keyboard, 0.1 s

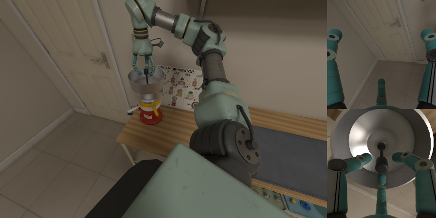R -91 264 538, 0 100 0, -8 0 -100, 44, tips 0 -30 147, 27 15 147, -26 15 146. L -442 98 28, -26 9 96, 96 -3 26, 142, tips 0 82 147, 71 -41 147, -71 -41 147. Base. Head -52 45. Camera 616, 0 71 70, 100 0 0

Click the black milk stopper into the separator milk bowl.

R> r6 w1 middle 0 0 1
